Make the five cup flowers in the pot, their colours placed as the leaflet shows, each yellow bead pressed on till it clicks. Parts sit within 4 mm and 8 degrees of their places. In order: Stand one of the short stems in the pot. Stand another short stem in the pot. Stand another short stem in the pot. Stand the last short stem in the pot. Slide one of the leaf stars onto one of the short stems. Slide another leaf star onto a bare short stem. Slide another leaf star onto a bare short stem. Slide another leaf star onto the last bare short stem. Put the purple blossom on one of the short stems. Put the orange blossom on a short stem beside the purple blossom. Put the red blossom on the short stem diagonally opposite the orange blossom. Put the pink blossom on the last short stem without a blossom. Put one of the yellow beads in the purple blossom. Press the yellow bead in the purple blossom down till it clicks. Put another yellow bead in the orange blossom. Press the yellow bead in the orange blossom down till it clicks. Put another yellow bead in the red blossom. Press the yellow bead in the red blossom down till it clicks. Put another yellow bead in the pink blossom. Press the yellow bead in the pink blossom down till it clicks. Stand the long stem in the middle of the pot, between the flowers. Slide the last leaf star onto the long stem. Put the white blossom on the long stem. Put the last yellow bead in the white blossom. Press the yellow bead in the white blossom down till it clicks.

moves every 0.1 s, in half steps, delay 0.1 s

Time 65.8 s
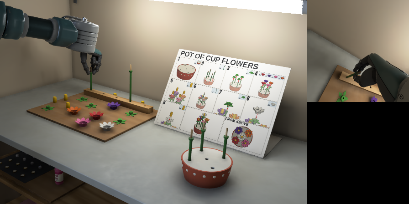C520 R434606633501600500567499574006t515536624i524556625m506557625r490541557l479540552e445551535

R516452469r500501499
R531460445t500510497r500502499l500501499
R547470424
R557480408i499495499
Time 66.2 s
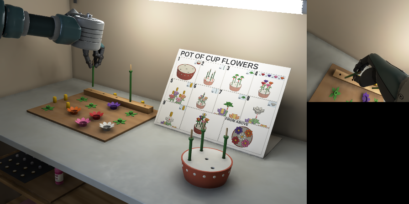C520 R440597623501600500567499574006t515536624i524556625m506557625r490543556l478542551e453548525

R559488403500502500500e551482404
R558490402e544480399
R557492404e536482396
R559494403e529478400
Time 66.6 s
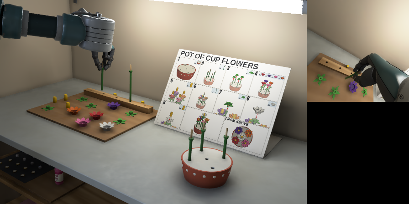C520 R453595603501600501568499573006t515536624i523556625m506557625r490543556l478542551e462544504

R559494403
R559494403
R559494403
R558494402
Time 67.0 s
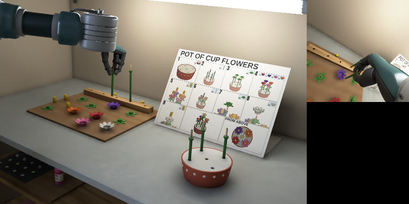C520 R466595583501600501568499573006t515536624i523556625m506557625r490543556l478542551e466539482

R559492404500502500500
R559494404
R559494403
R559494403
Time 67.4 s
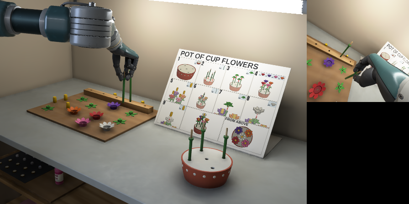C520 R478594566501600501569499573006t515536624i523556625m506557625r490543556l478542551e464534467

R559494403
R559494404500502500500
R558494402
R559494403
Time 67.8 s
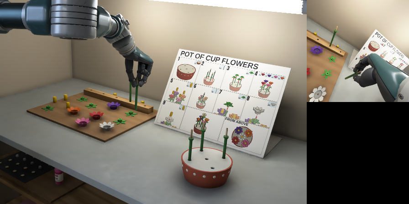C520 R491593546501600501569499572006t515536624i523556625m506557625r490543556l478542551e459526449

R559494403e466476443
R559494404
R559494404501502498500
R559496403
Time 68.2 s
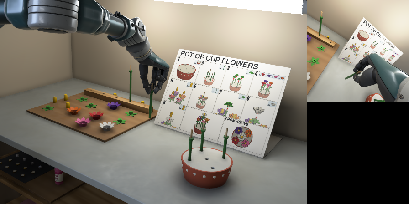C520 R505592523501600501570498572006t515536624i523556625m506557625r490543556l478542551e450519435

R559494404
R559494404
R558494406e485518477
R559494404e487530478
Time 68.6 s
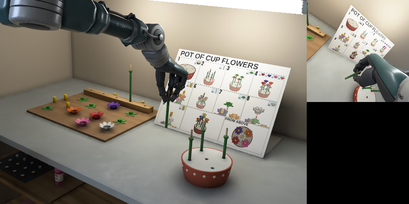C520 R518591503502600501570498571006t515536624i523556625m506557625r490543556l478542551e445519428

R559496404
R559496404500502500500
R558496406
R557498408
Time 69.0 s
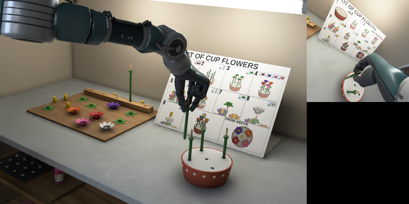C520 R531590482502600502571498571006t515536624i523556625m506557625r490543556l478542551e443525425

R557502408
R552506417
R543514431
R527520455
